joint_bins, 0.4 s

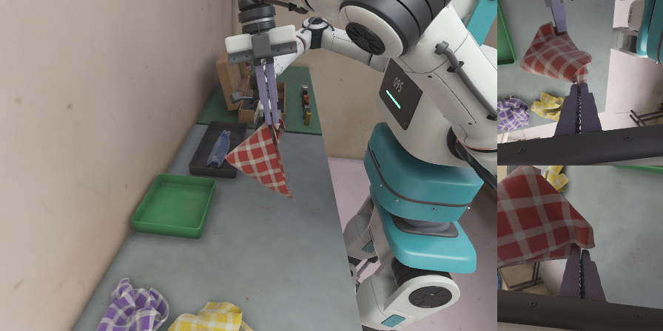R joints 99 40 -111 104 135 -43 27, 410 2 179, -15 70 -70, 14 -68 -72, 3. L joints 128 10 -110 74 -45 108 -27, 411 84 364, -24 21 -95, -97 -11 22, 3. Torso joints 388. Base. Camera 409 623 624, 7 -81 -58, -99 -11 4

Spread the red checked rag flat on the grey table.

113 130 134 133 126 154 117 10 135 119 127 123 123 129 128 12 127 128 128 128
